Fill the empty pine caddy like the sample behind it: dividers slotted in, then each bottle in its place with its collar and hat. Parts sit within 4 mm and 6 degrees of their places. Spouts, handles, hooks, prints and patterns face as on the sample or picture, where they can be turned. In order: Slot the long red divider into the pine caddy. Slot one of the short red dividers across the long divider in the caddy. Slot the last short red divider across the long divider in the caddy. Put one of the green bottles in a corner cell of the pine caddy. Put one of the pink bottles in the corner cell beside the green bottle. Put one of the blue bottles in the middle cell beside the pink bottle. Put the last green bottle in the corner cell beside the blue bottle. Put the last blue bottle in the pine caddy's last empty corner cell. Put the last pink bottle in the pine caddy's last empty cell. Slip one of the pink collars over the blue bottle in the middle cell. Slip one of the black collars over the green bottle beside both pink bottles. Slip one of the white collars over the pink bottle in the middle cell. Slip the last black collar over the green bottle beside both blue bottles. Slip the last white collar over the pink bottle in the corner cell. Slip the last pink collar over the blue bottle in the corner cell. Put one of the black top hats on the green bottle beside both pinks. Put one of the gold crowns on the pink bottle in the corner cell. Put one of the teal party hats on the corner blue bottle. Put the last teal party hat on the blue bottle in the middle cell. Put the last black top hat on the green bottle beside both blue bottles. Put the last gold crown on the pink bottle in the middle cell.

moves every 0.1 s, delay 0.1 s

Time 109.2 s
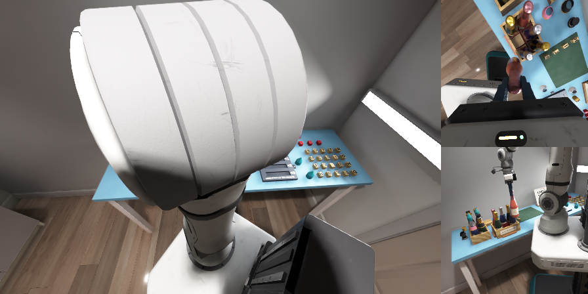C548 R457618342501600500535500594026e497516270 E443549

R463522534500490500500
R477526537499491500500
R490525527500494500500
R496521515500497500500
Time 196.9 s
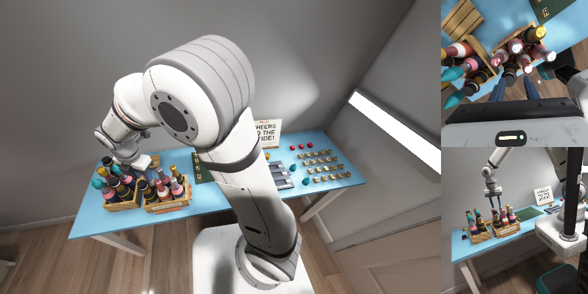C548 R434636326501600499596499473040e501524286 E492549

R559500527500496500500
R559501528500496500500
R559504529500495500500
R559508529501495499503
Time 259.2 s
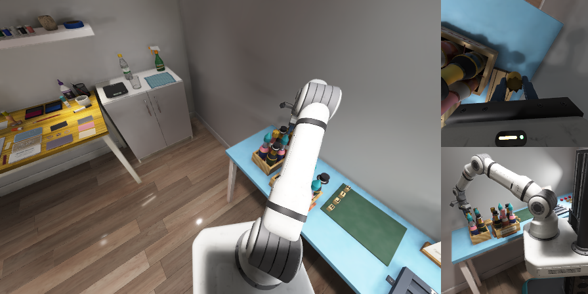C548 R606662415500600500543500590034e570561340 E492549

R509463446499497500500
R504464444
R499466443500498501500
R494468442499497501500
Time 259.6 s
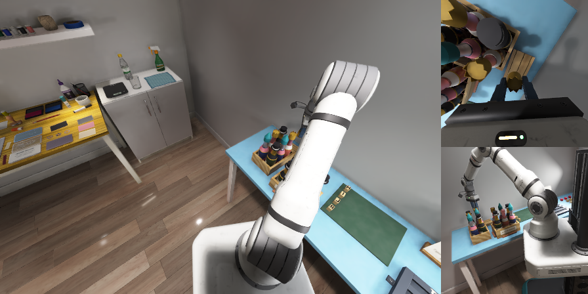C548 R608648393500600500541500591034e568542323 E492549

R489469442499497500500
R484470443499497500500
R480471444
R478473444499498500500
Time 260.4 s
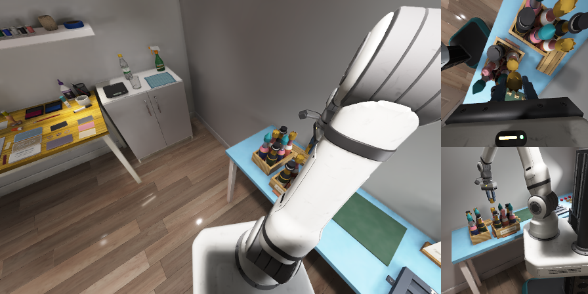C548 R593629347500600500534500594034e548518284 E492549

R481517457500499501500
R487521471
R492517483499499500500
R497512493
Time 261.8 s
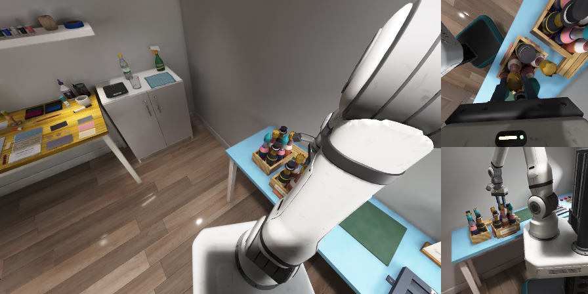C548 R587639333500600499532501595034e545517279 E492549

R500506500
R500505500
R500505500
R500506500
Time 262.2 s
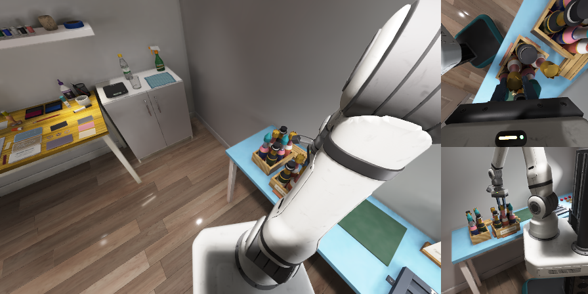C548 R587641333500600499532501595034e546518281 E492549

R500506500
R500506500
R500505500
R500505500
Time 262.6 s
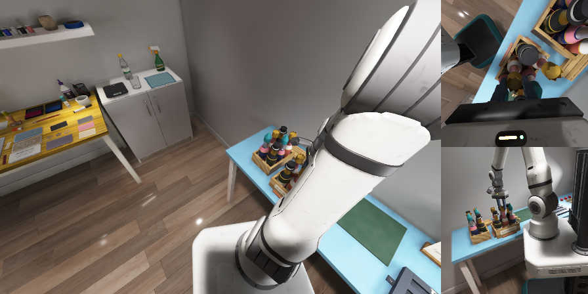C548 R587644333500600499532501595034e547518282 E492549

R500505500
R500506500
R500505500
hold
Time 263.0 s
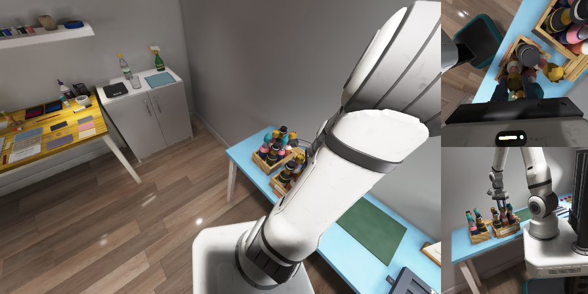C548 R587646333500600499532501595034e549518284 E492549

R500500500
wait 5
R500500500500500500510
hold
hold
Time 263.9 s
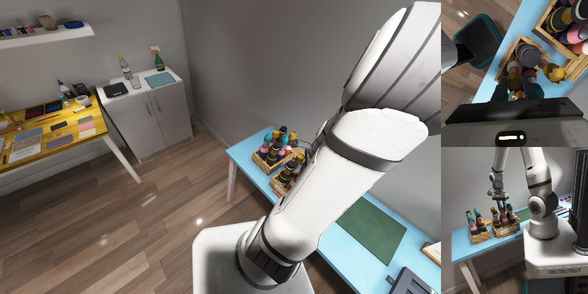C548 R587646333500600499532501595037e549519284 E492549

hold
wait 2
R500491500
R500482500500500500540
R500469500501500500540
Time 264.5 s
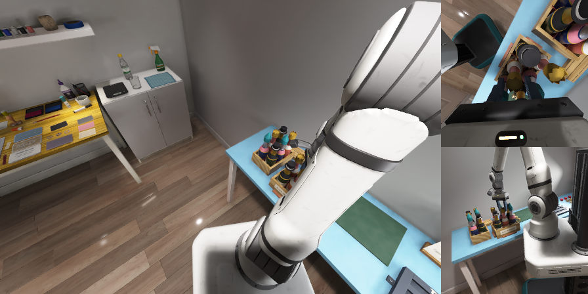C548 R587644333500600499532501595044e547518281 E492549

R500461500500500500540
R499458498500500500540
R497461496500500500540
R494465493500500500539
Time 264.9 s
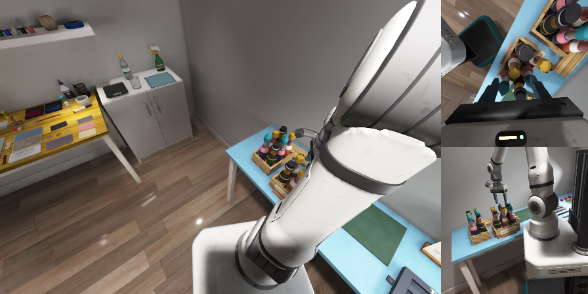C548 R587629333500600500532500595076e539516272 E492549

R492469489
R488473484
R485476480
R482479476
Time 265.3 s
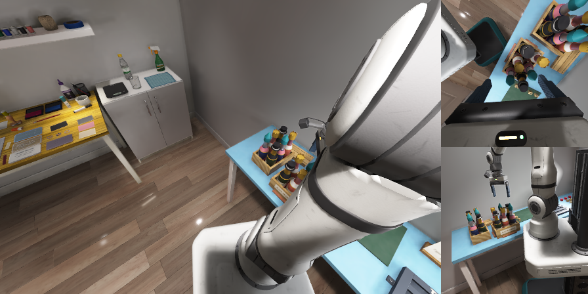C548 R583617328500600500532500595110e531516261 E492549

R480483475
R483488478
R487492484
R494496492
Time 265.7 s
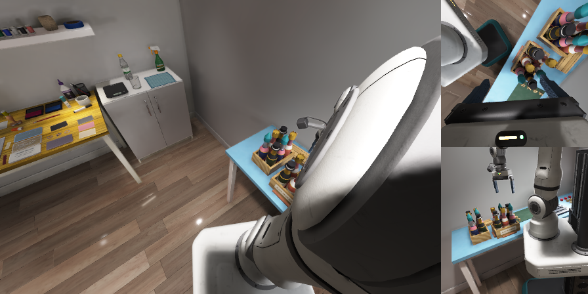C548 R576610319500600500532500595110e522517250 E492549

R498499497
hold
hold
hold
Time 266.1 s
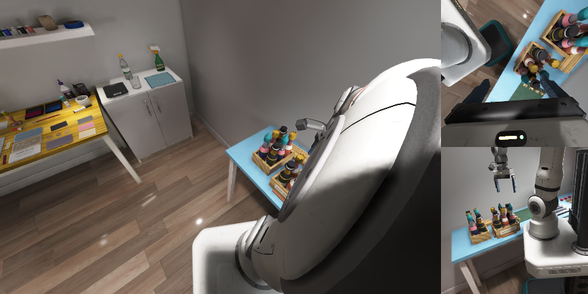C548 R575610317500600500532500595110e522518249 E492549

hold
hold
hold
hold
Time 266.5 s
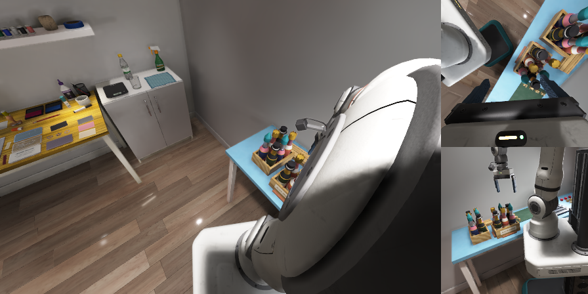C548 R575610317500600500532500595110e522518249 E492549

hold
hold
hold
hold
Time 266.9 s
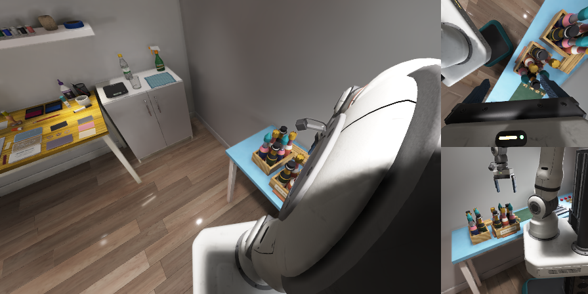C548 R575610317500600500532500595110e522518249 E492549

done
